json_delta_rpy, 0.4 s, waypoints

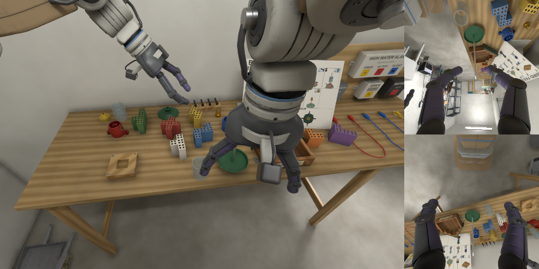R 283 -16 339, 0 0 -100, 0 100 0, 126, tips 0 -74 146, 0 74 147. L 516 160 328, 12 -58 -80, 98 20 0, 46, tips 0 38 147, 0 -26 147. Base. Head 13 45. Camera 98 21 615, 69 15 -71, 22 -98 0

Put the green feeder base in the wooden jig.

{"right": {"position": {"x": 0.1, "y": -1.0, "z": 0.0}, "rotation": {"roll": 0.1, "pitch": 0.0, "yaw": 0.0}}, "left": {"position": {"x": 5.7, "y": -6.8, "z": -1.7}, "rotation": {"roll": -1.2, "pitch": -0.8, "yaw": 2.7}, "grip": 0.17, "thumb": {"thumb_x": 0.0, "thumb_y": -15.3, "thumb_z": -2.0}, "index": {"index_x": 0.0, "index_y": 14.9, "index_z": -4.0}}}
